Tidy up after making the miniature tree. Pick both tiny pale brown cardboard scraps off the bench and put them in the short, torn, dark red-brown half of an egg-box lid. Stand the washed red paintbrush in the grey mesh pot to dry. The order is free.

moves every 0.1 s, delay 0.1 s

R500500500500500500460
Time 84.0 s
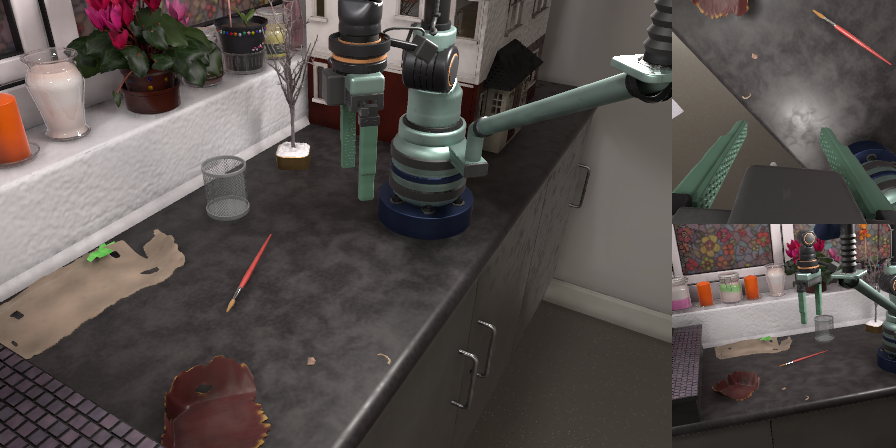C532 R508591418500600501478499598080

R501503499500501500460
R502507497500503500460
R503516492500506500470
R505526487500509500500
R507535483500512500500
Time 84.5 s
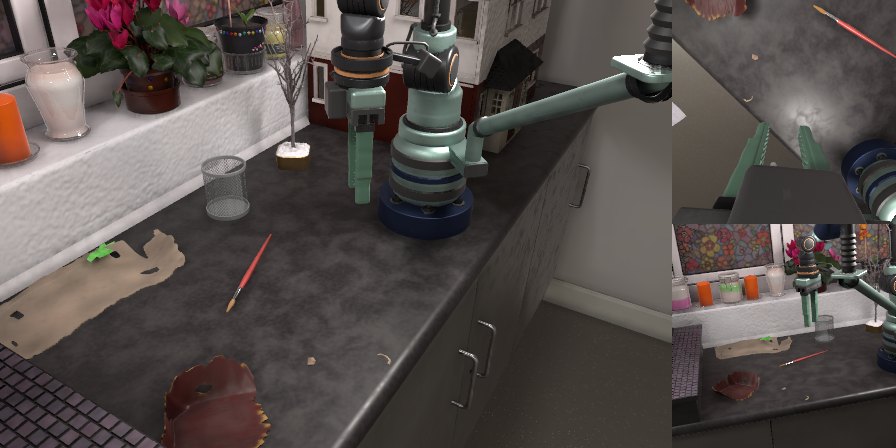C532 R510598415500600501486499599032

R509543480499516500500
R510548478499518500500
R510550477499519500500
R510551477499519500500
R510551478499519500500
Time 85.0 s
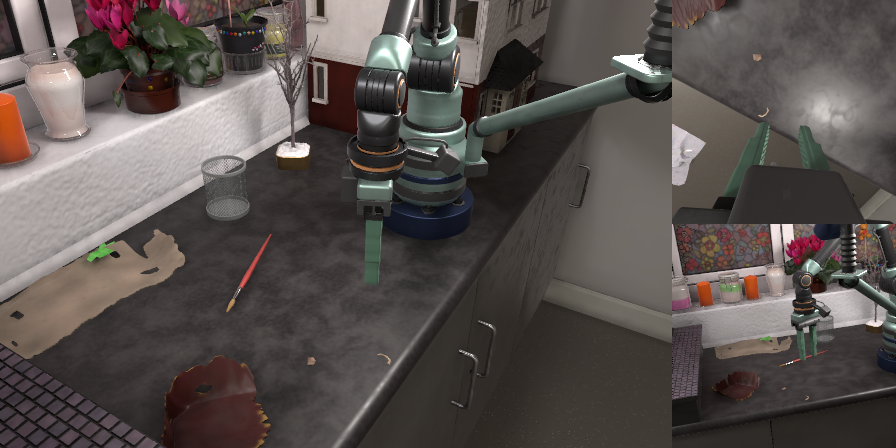C532 R516626403500600501522499598032

R508546481499517500500
R506539485499515500500
R504529489499511500500
R502519494499506500500
R500510498499503500500
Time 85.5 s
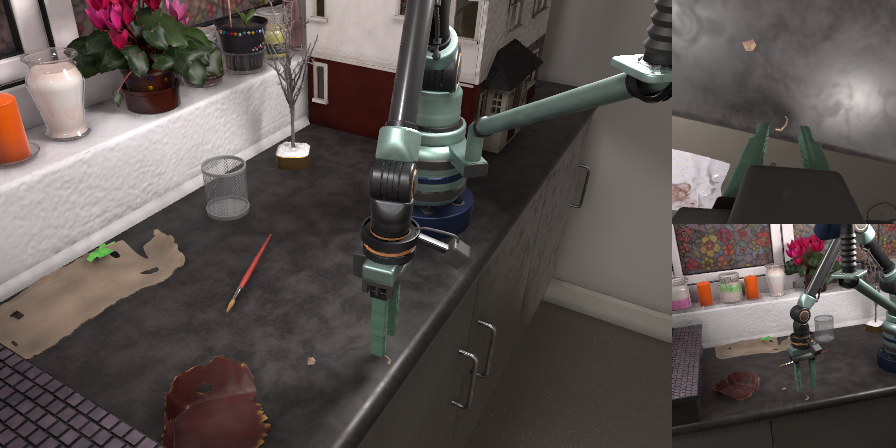C532 R518643397500600501541499591032

hold
hold
hold
R501501500
R501504500
R501505500
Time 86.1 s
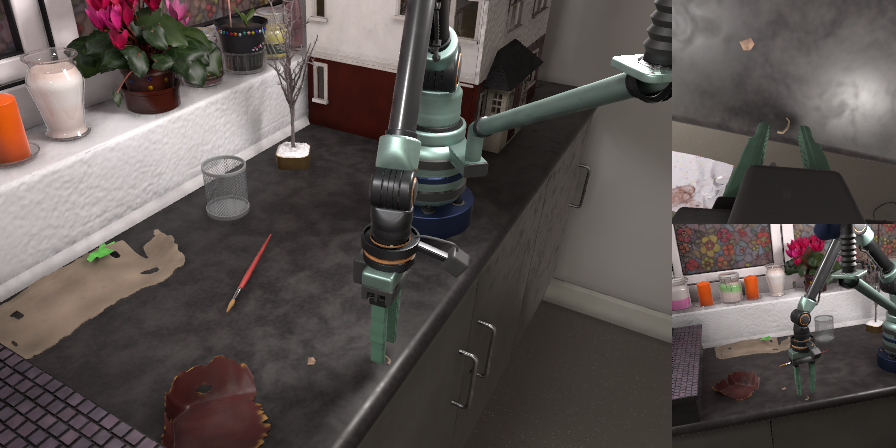C532 R518643397500600500542500591032

R500505499
R501506499
R500506499
R500506499
R500505500
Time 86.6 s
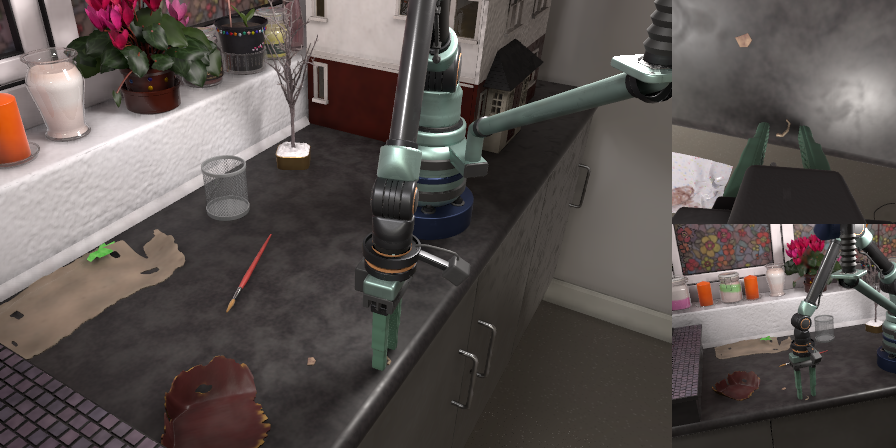C532 R519647396500600500542500591032

R500505500
R500506500
R500500500
hold
hold
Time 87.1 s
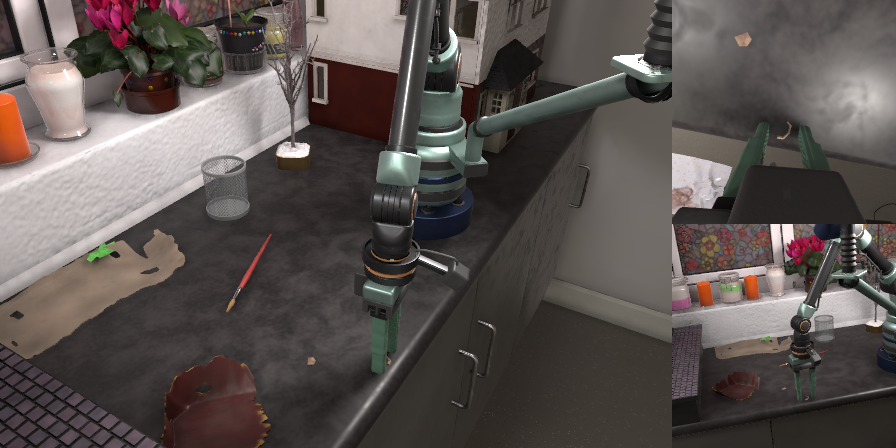C532 R519647396500600501542499591032

hold
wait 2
R500500501500500500479
hold
R500500500
hold
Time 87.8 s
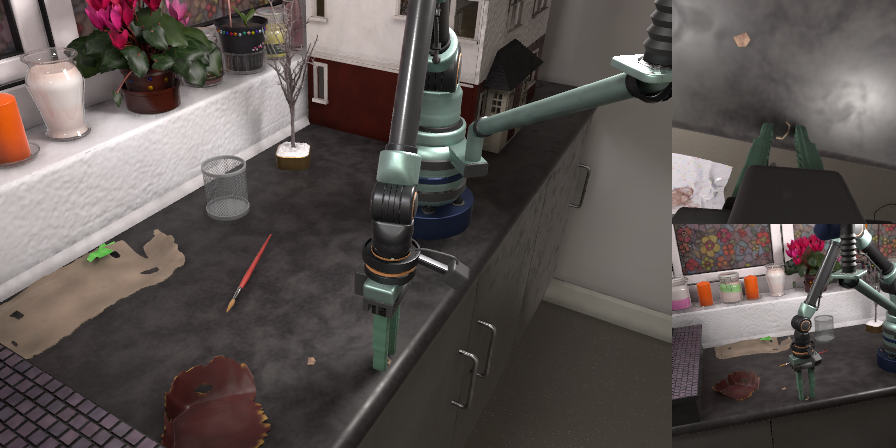C532 R519647397500600500542500591011

hold
hold
R500495500
R498489499500502500500
R492480496500506500500
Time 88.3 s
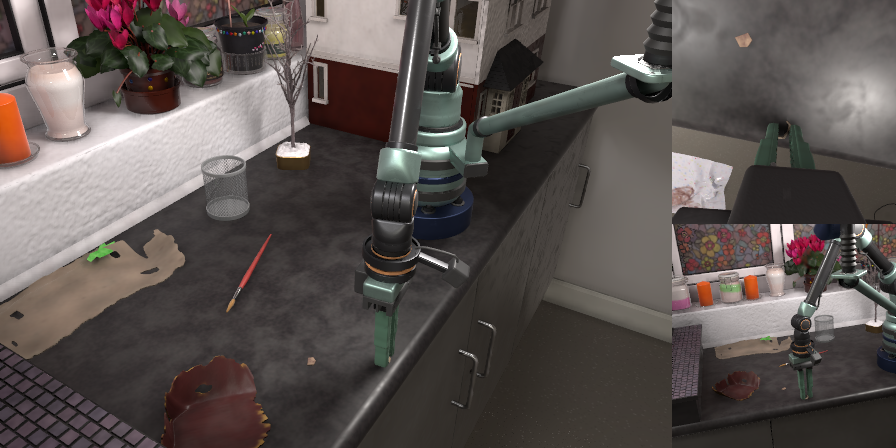C532 R518645396500600500543500590012

R485474493499510500500
R475474489499514500500
R466478484500517500500
R460485481500518500500
R456489480500519500500
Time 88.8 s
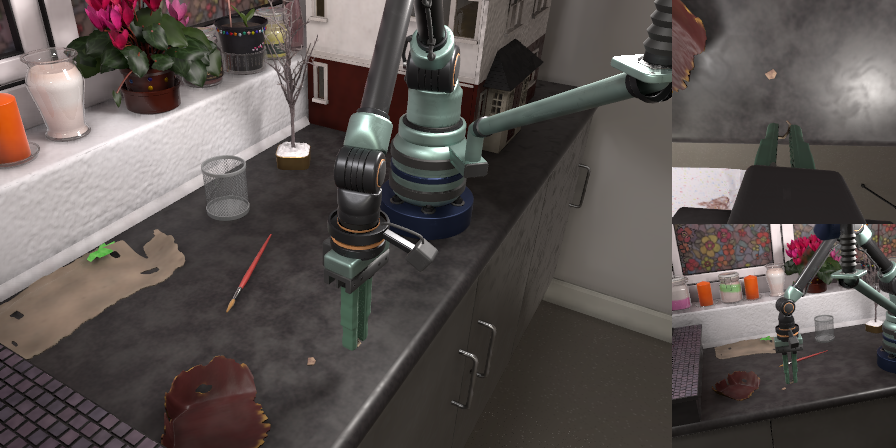C532 R504633389500600500565500576012

R454491480500520500500
R453491478499520500500
R452491477499519500500
R452494478499519500500
R453505478499519500500
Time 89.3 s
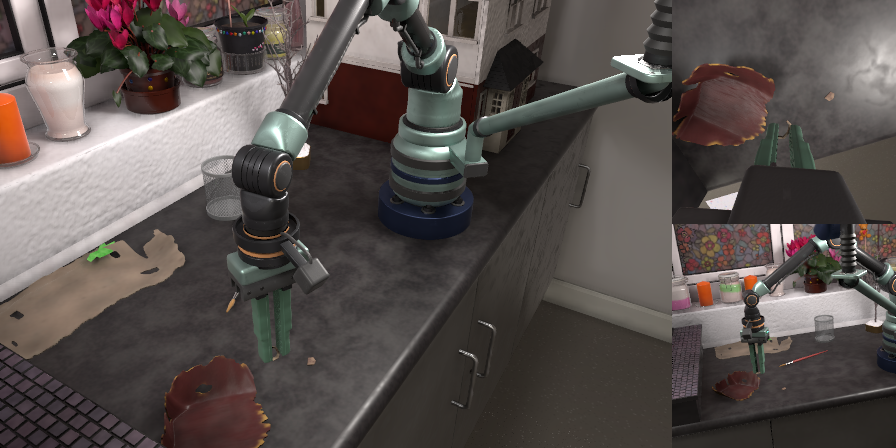C532 R479629377500600500588500547012

R459518480499518501500
R472530486499514501500
R484536492499510501500
R493530496499506501500
R498518498
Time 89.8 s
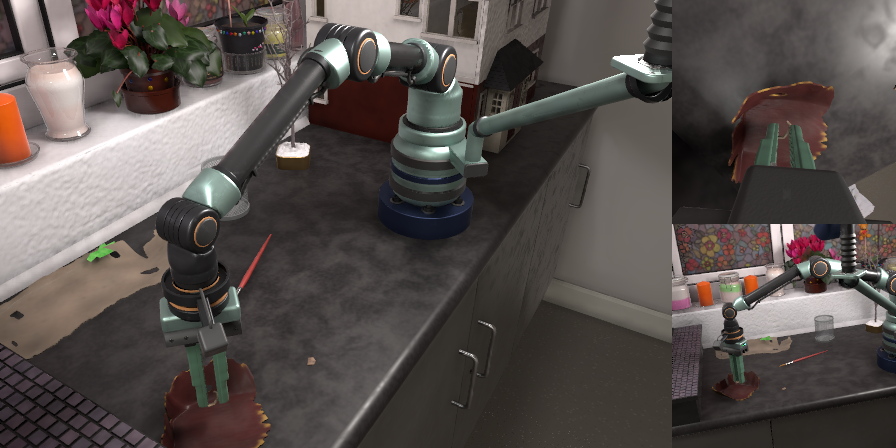C532 R465643371500600500597500525012

R500510499499501501500
R500505500
R500502500
hold
hold
R500500500500500500520
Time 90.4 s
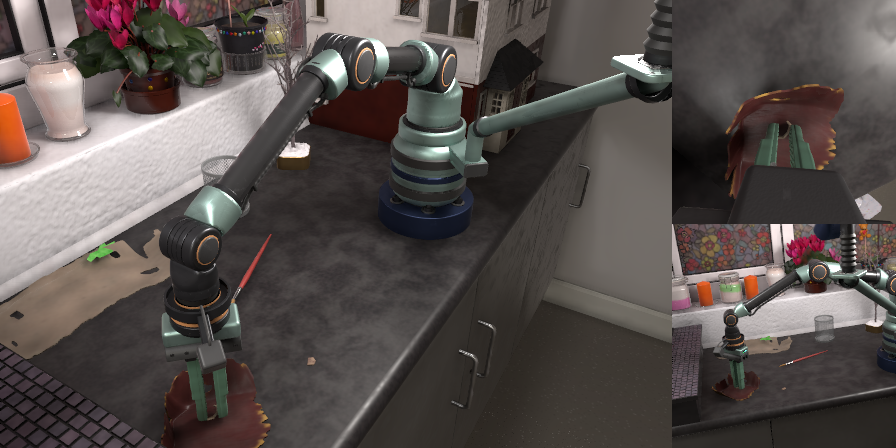C532 R465646371499600499597501525012

hold
hold
hold
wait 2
R500494500
R501486500500501500500
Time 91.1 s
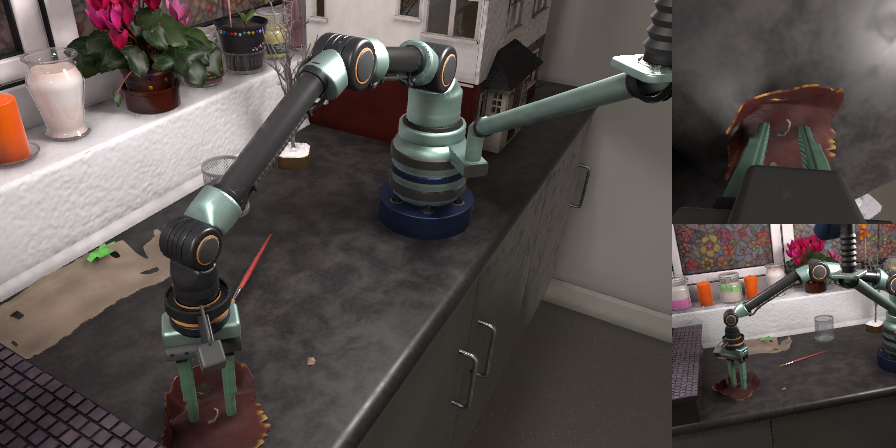C532 R465645371499600499597501524032

R502473502500503500500
R505462504500505500500
R513457511501508499500
R523461518501511499500
R531483525500511499500
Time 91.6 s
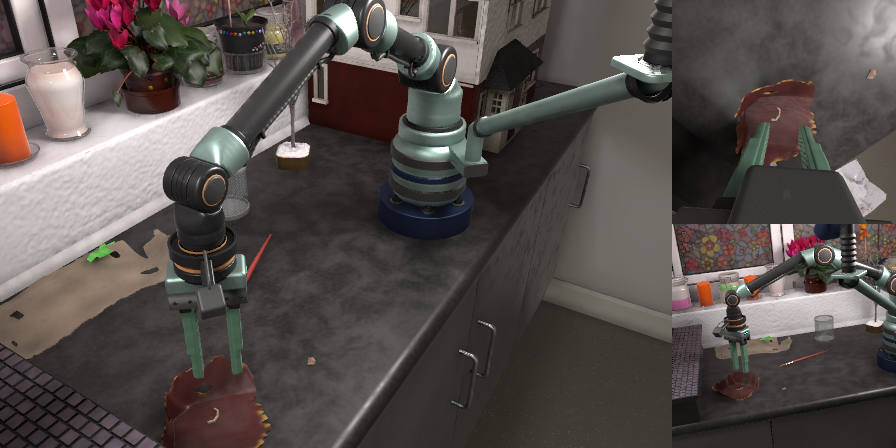C532 R471626375499600499599501513032

R538505530501511499500
R539521531501509499500
R537529529501508499500
R532532526501507499500
R526532521501506500500
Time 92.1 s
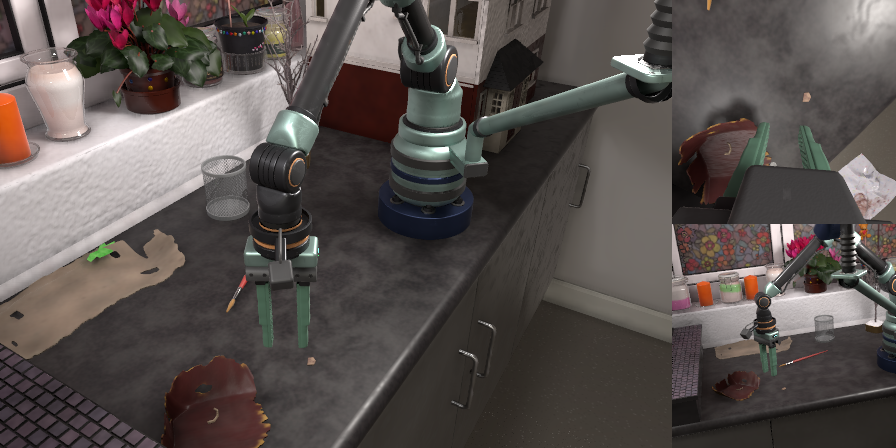C532 R490636391500600500600500496032

R516525513500504500500
R508518507501503500500
R503509503
R501503500500500500500
hold
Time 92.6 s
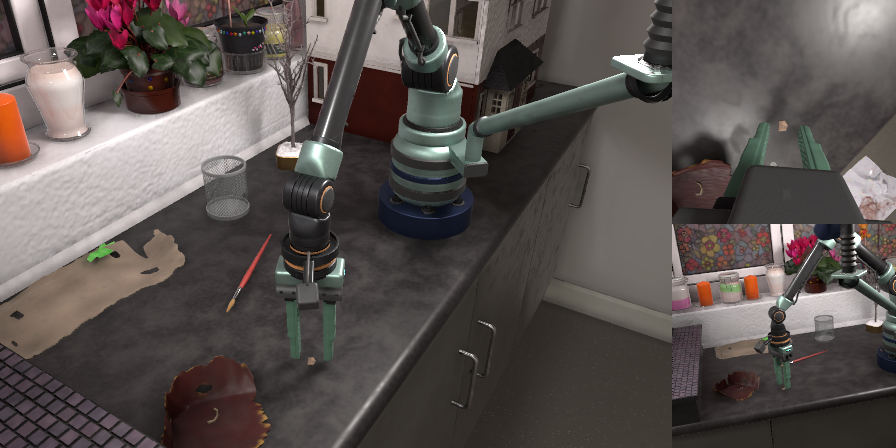C532 R494644395500600500600500491032

R500500500
hold
R499502501
R499504501
R499506501
R500506501
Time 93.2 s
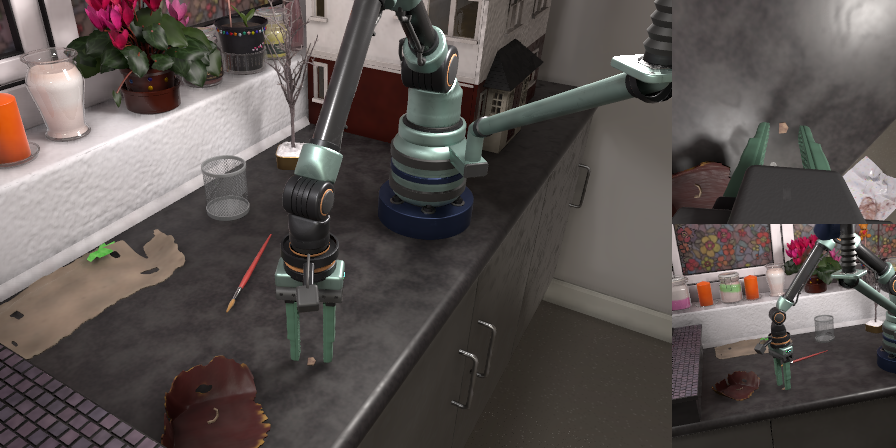C532 R494646395500600500600500492032

R500505500
R500505500
R500506500
R500500500
hold
hold
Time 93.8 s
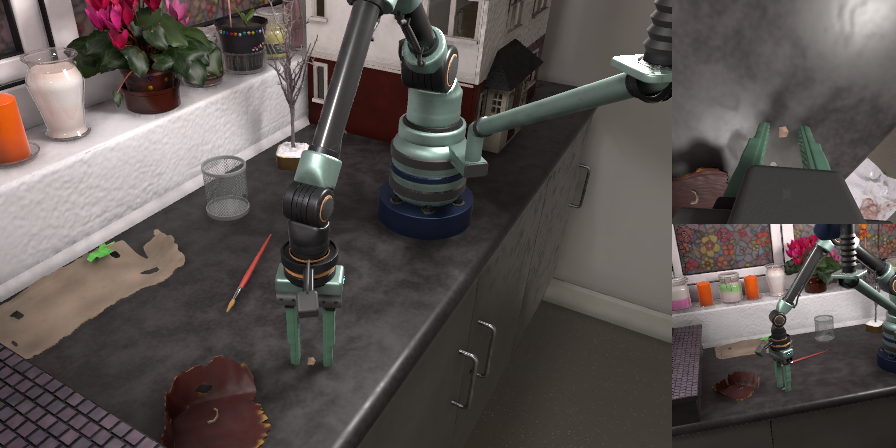C532 R494647395500600500600500492032

hold
hold
hold
R500500500500500500478
hold
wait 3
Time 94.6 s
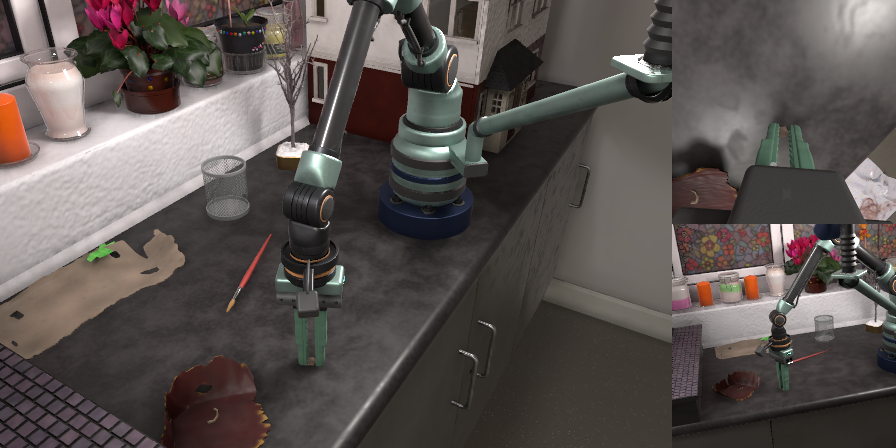C532 R494647395500600500600500492011

hold
R499493500500498500500
R498483498500494500500
R493471492500487500500
R486463484500479500500
R478463476500473501500
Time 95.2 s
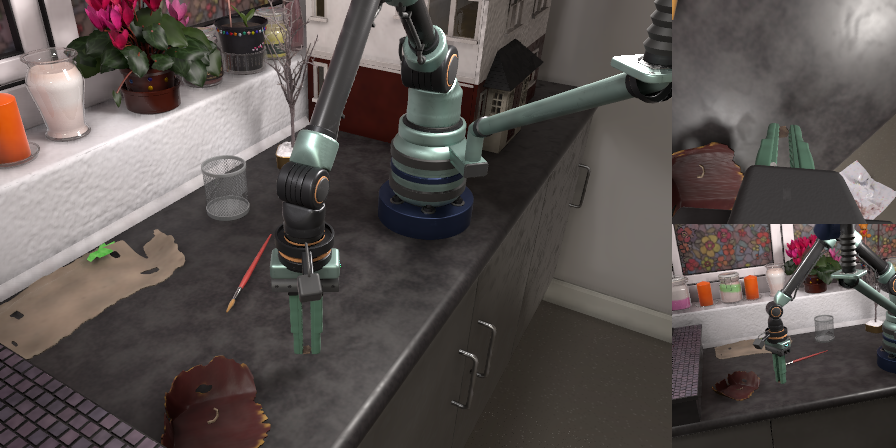C532 R491636392500600500599500510011

R472470470499469501500
R469480466500468501500
R468489465500468501500
R470501467499468501500
R473512470499468502500
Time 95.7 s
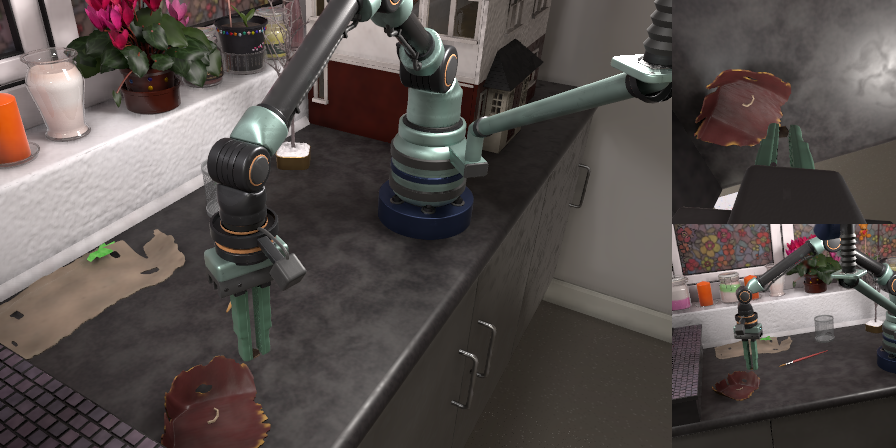C532 R474628373499600499573501568011

R479528476499470502500
R485539483499474502500
R492536490499481501500
R497527495499489501500
R499516498499495501500
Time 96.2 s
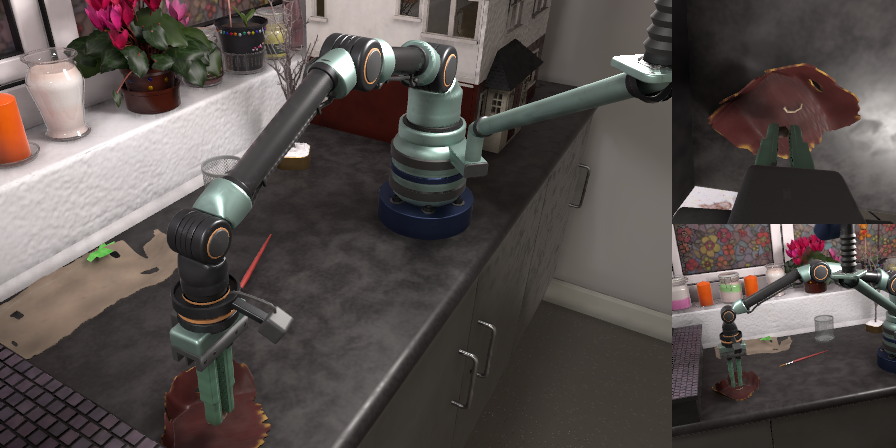C532 R469644366499600498545502589011

R499508499
R500503499500499500500
R500501500
R500500500
hold
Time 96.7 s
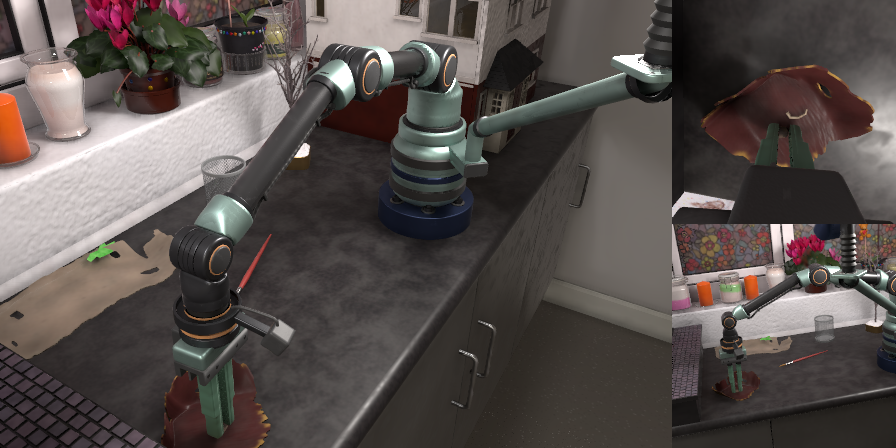C532 R469646366499600498543503590011

R500500500500500500515
R500500500
hold
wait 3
R500494500500498500500
R500486501501495500500
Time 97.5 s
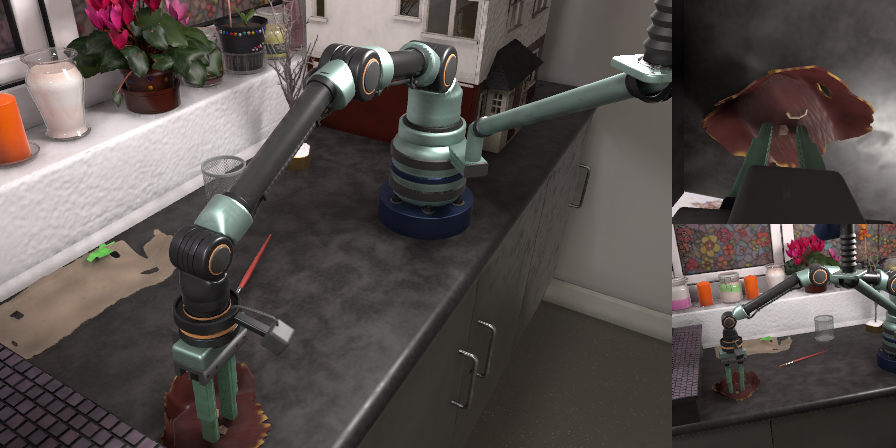C532 R469646366499600498543503590026

R500475504502490499500
R500466510504484498500
R500466523505477497500
R499473536506472495500
R498486547506470493500
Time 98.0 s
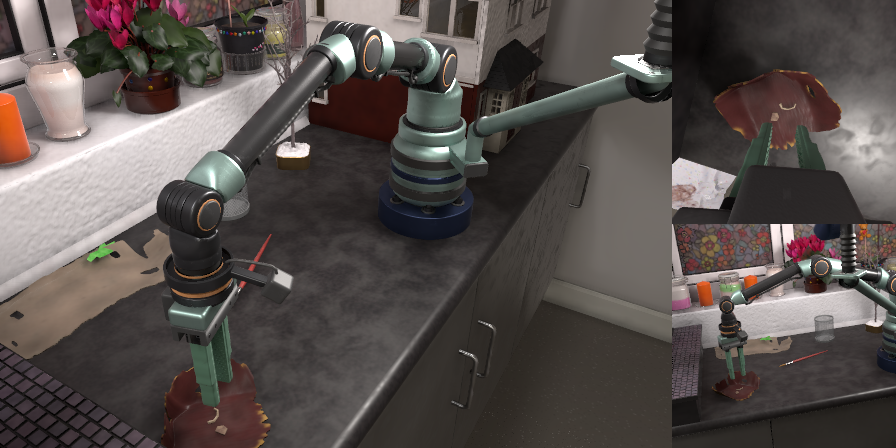C532 R468631373502600503515496599026

R498498555506471492500
R498506558505472491500
R498508559504473490500
R499509558503474489500
R499509557502475488500
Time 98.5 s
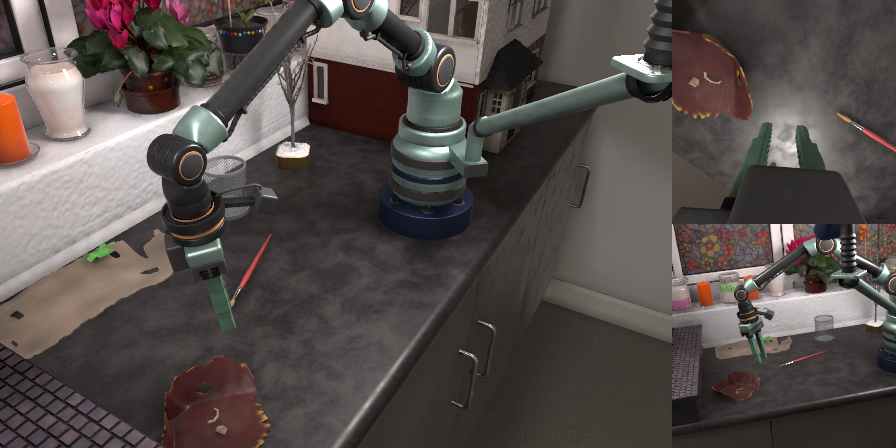C532 R467631403513598515462491592026

R499510557500476488500
R500511555499477487500
R501514547498479487500
R501517537498482489500
R501517522498488492500
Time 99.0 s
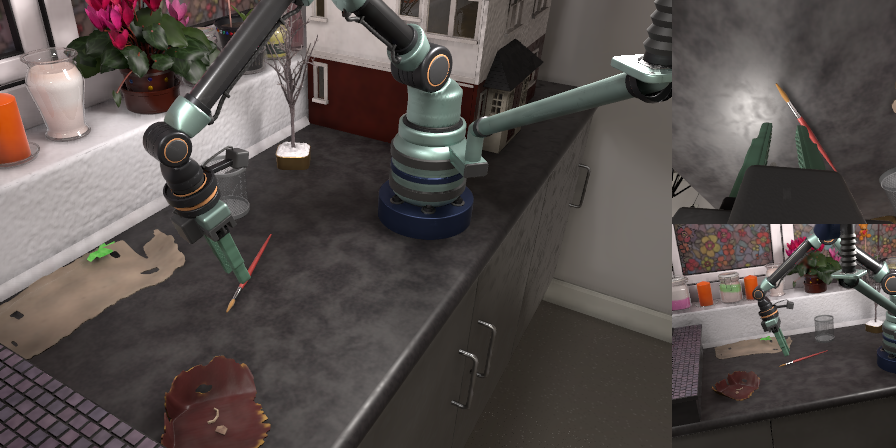C532 R466638433529593522426507566026

R502514508499493496500
R502508501499496498500
hold
R500500499500500500500
hold
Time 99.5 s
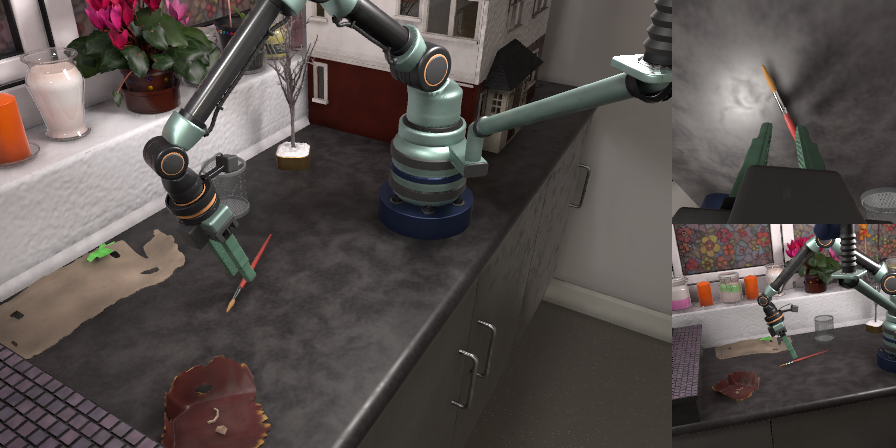C532 R466641435531592522422511561026

hold
R499502500
R498504501500501500500
R499505501
R500506501
R500506500
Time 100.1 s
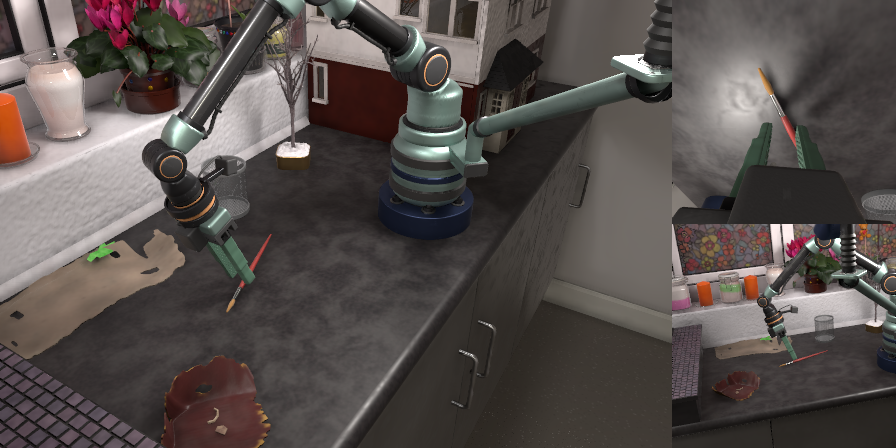C532 R466643436531592522422511562026

R500506500
R500506500
R500506500
R500505500
R500505500
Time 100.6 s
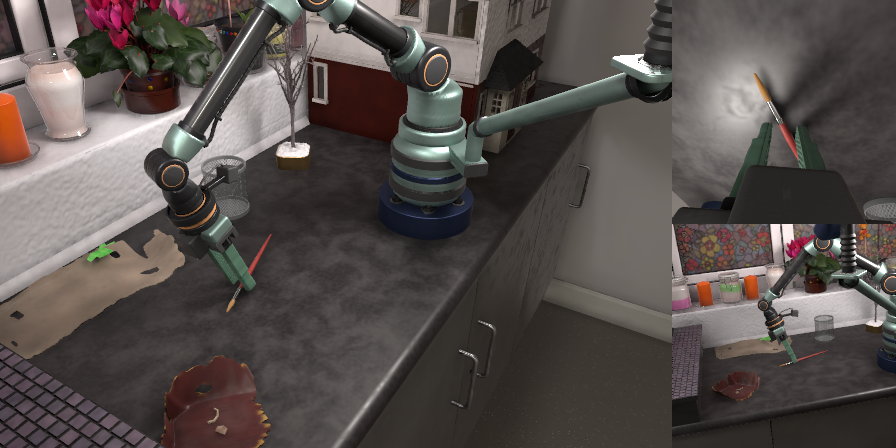C532 R466646436531592522422511562026

R500500500
hold
hold
hold
hold
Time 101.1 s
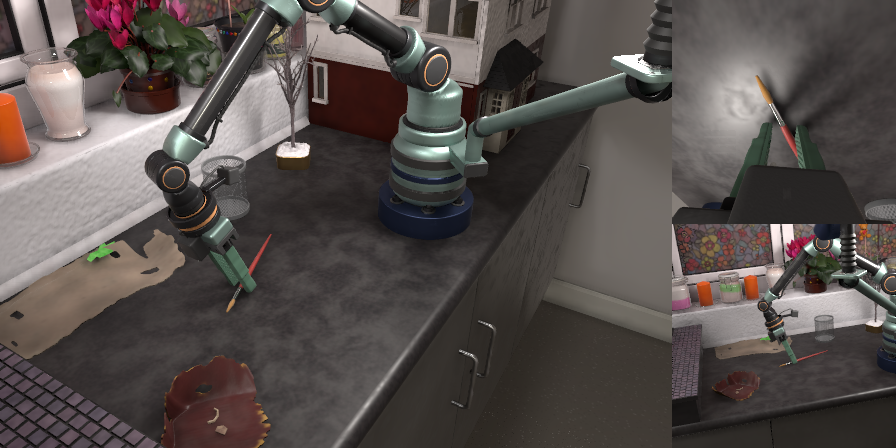C532 R466646435531592522422511562026

hold
R500500500500500500496
R500501500
hold
R500500500500500500496
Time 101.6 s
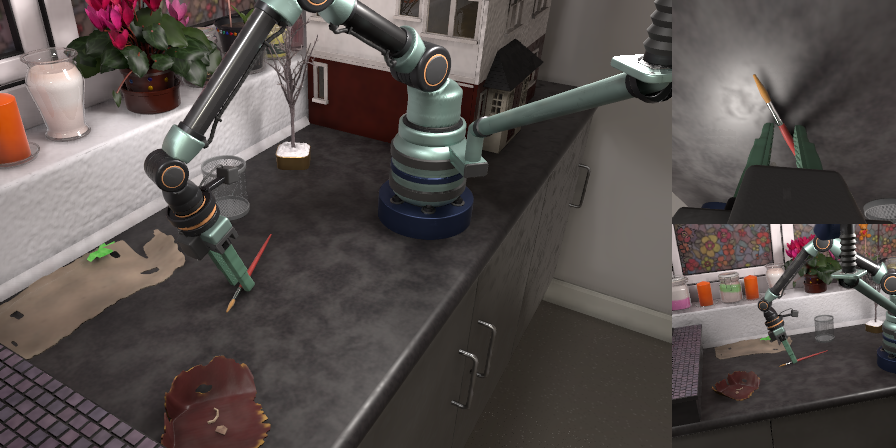C532 R466646436531592522422511562022

hold
R500500500500500500496
hold
R500500500500500500496
hold
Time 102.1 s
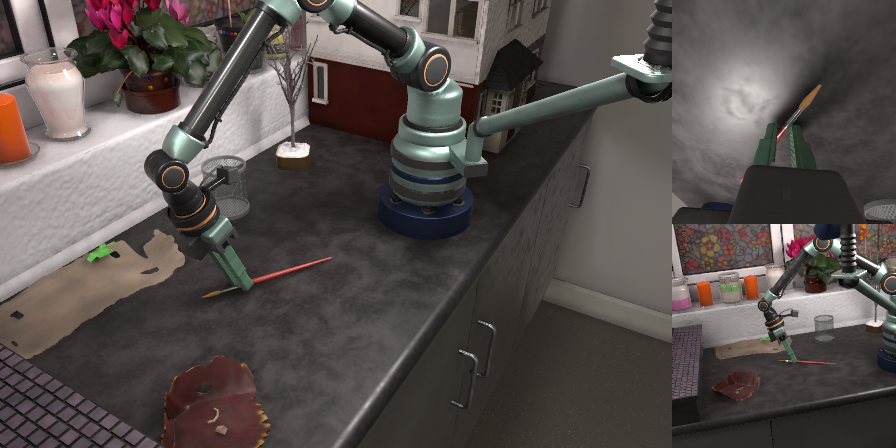C532 R466646436531592522422511562010

R500501500500500500497
hold
hold
hold
R500501500500500500497
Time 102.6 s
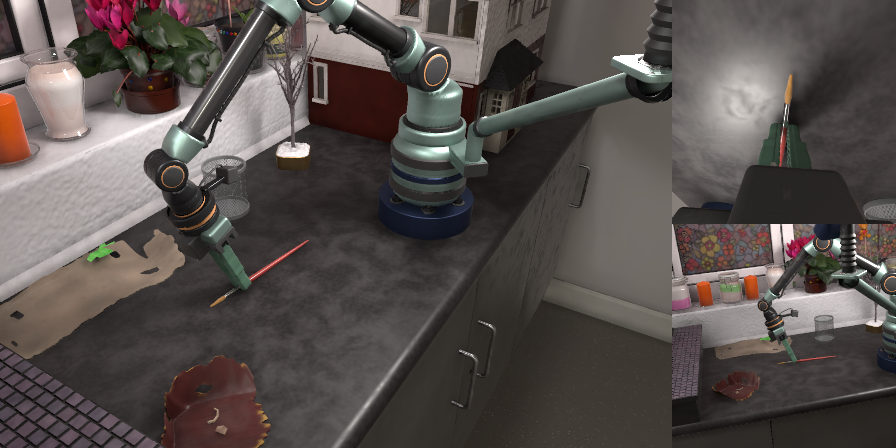C532 R465646436531592522422511562007

hold
hold
R501495500
R500487501
R497474505499502502500
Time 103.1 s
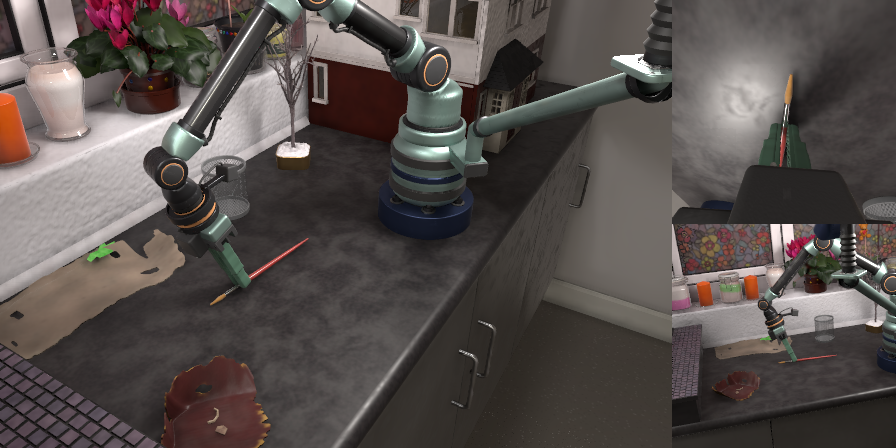C532 R465642436531593522422511562006

R494464511497504504500
R489458518494506509500
R485455523492509513500
R483455526491510516500
R481456528491510518500
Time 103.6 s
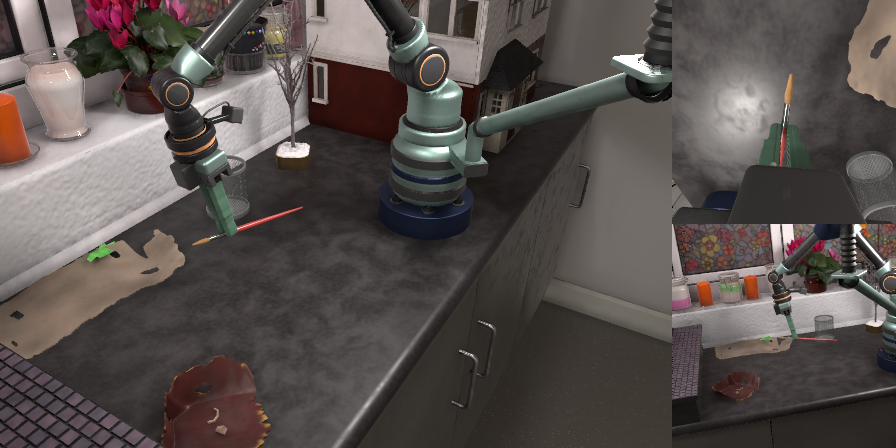C532 R459621446514599507429505570006

R480457529491510518500
R479457531492511519500
R478458533492511521500
R477459536493512523500
R475462540493512524500
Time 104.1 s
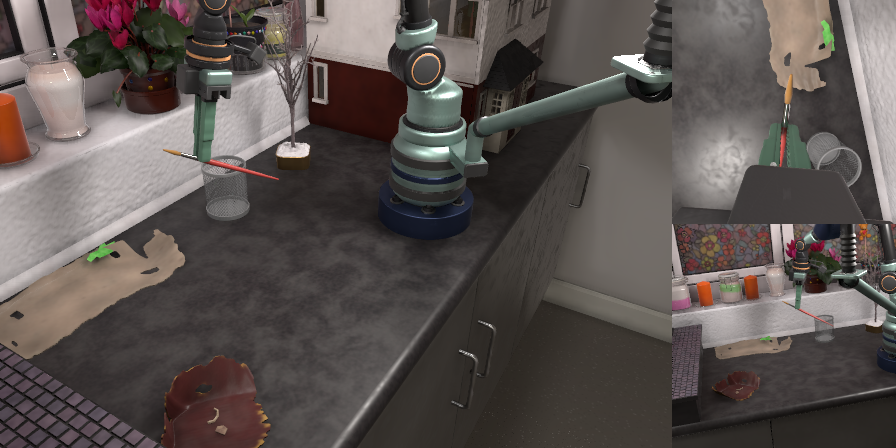C532 R446597465471595492448491585006

R473464543494513526500
R475471542496512524500
R478478539498510522500
R484487529499507517500
R490494519500505510500
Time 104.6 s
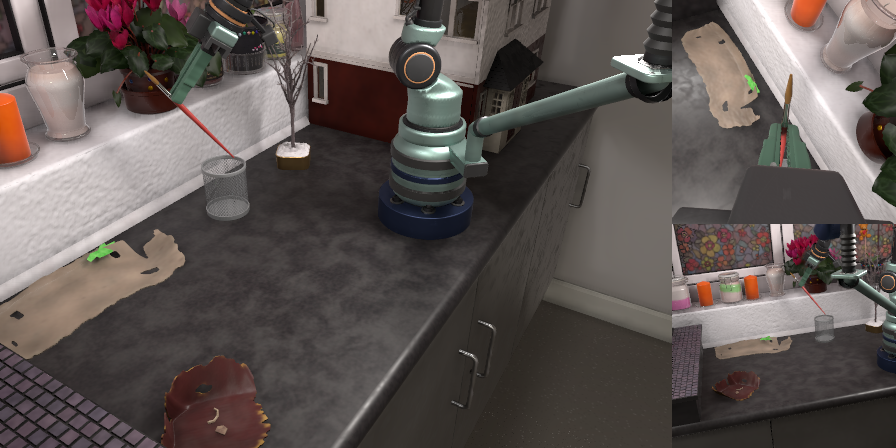C532 R435585481437578494468482593006

R495498510500502504500
R498499505500501502500
hold
hold
R501505501
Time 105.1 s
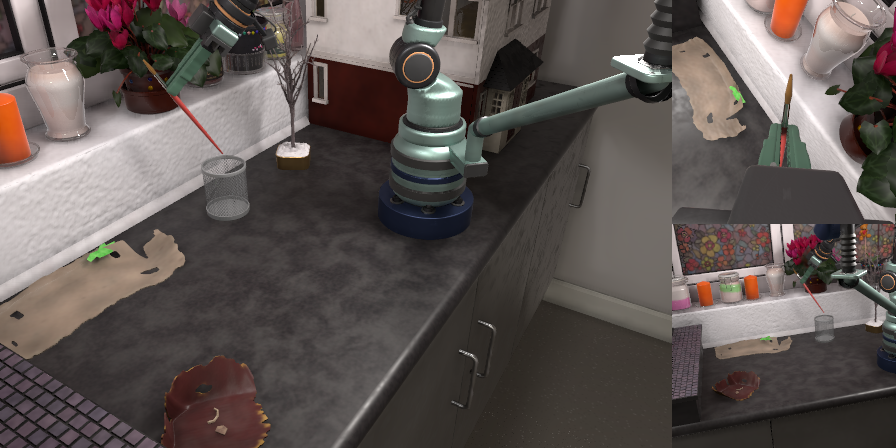C532 R434584484434575495471481594006

R502510502
R504518503500501500500
R505526504
R506534505500501500500
R507539506500502499500
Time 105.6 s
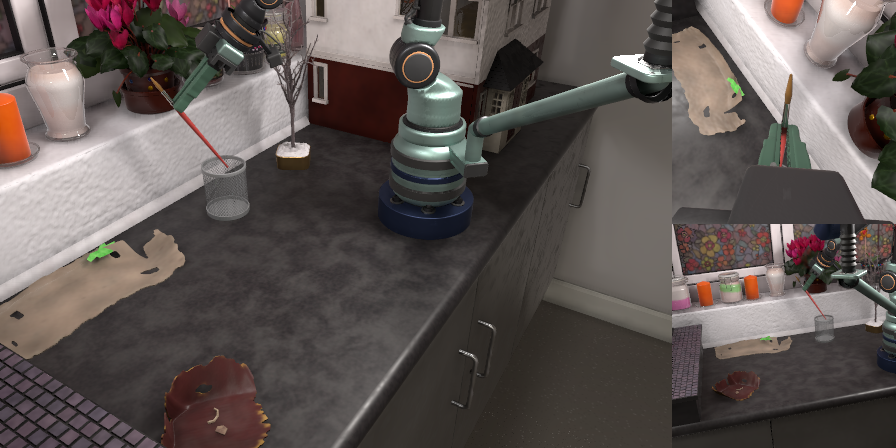C532 R436596485434575496472480594006

R507536506
R506530506500501500500
R505520504
R503513503500501500500
R501507502
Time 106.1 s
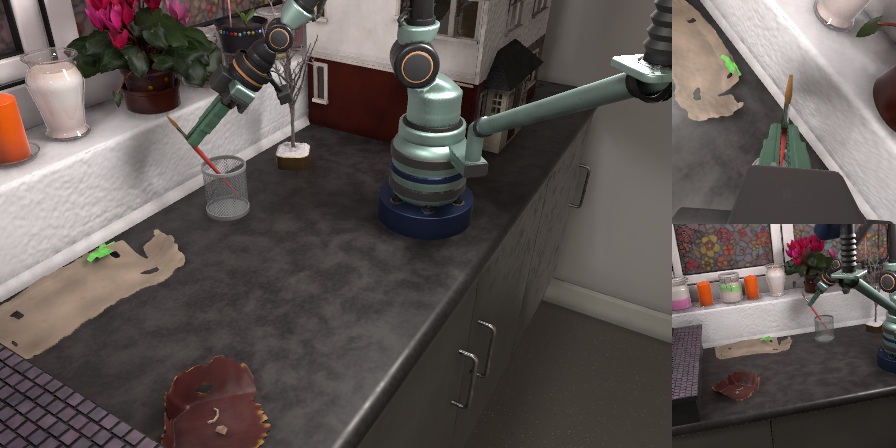C532 R439610488434575498474481595006

R501504501
R501502500
hold
hold
R500500500500500500540
hold
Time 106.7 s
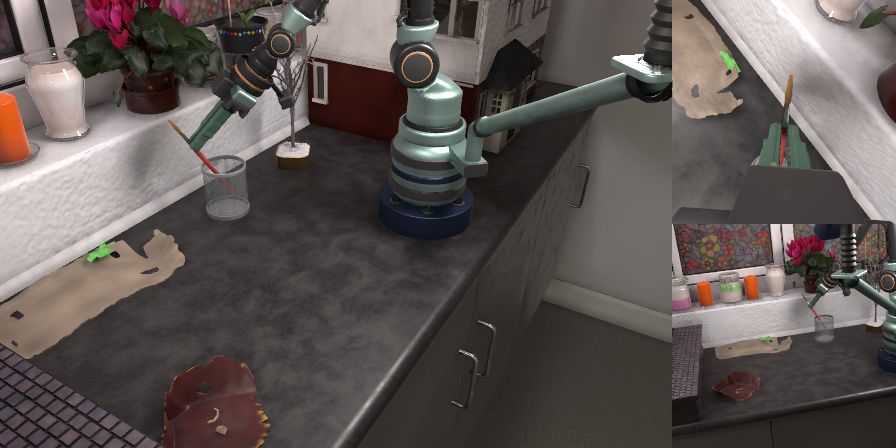C532 R439611488434575498475481595006

hold
hold
hold
hold
R501498500
R503494501500500499500
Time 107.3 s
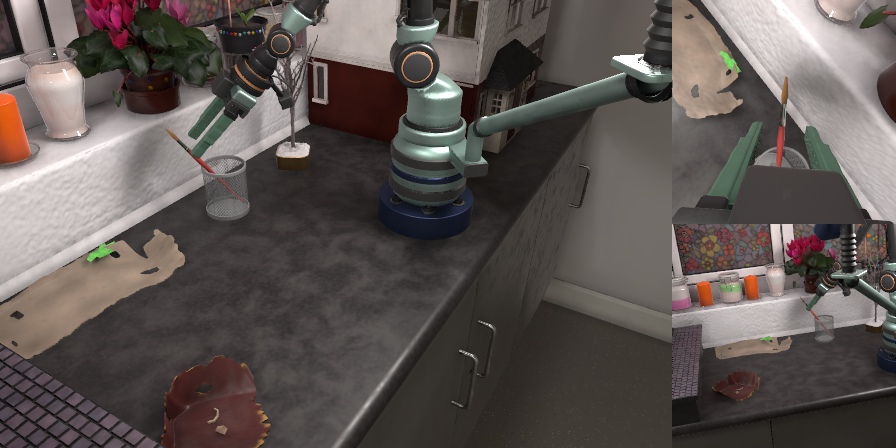C532 R439611488434575498475481595046

R507487502500500497500
R511479503500501496500
R514474504500501496500
R515472504500501495500
R513477504500501495500
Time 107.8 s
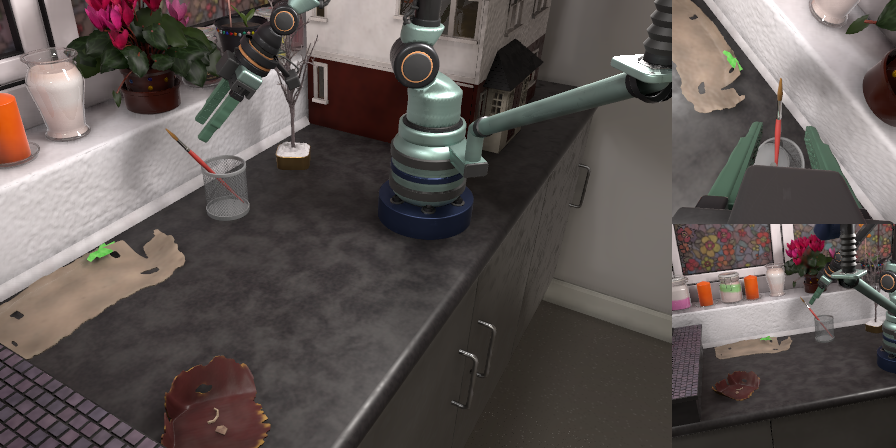C532 R445601489438579499475482595046

R509484503
R504491501500500498500
R502497501500500499500
hold
hold
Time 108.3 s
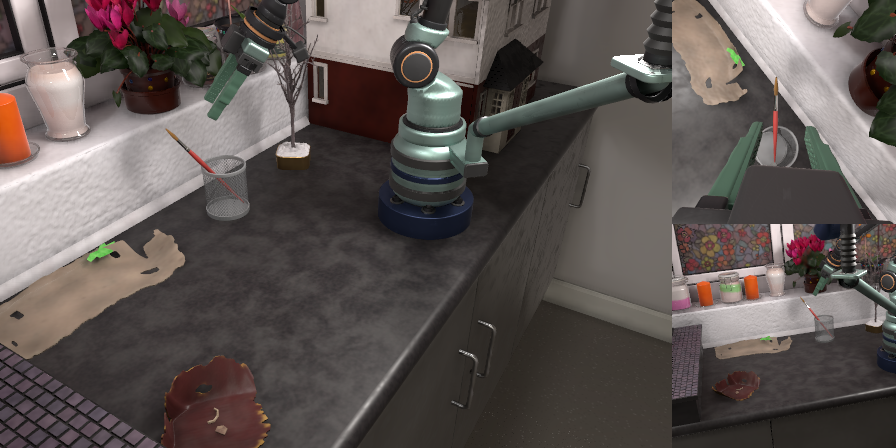C532 R448595490442581499475483595046

hold
hold
hold
hold
hold
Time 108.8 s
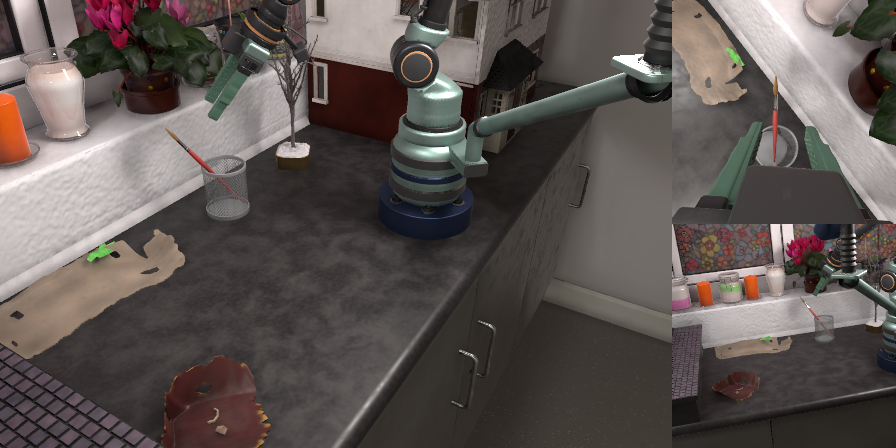C532 R448595490442581499475483595046

hold
hold
hold
hold
hold
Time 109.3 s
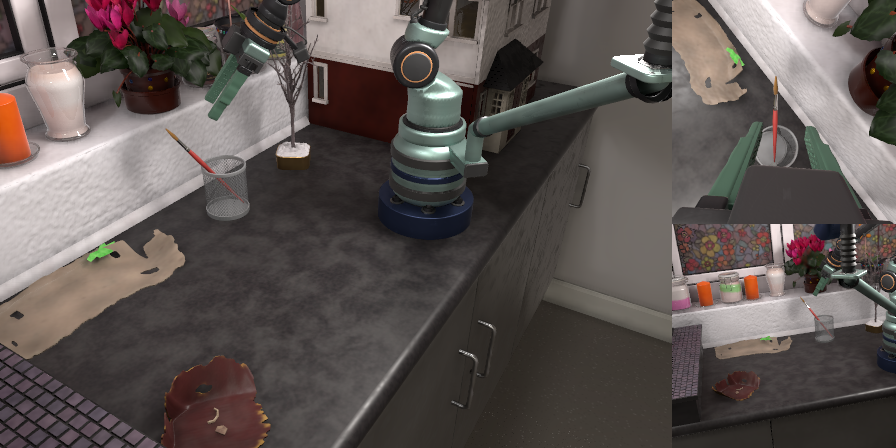C532 R448595490442581499475483595046

done
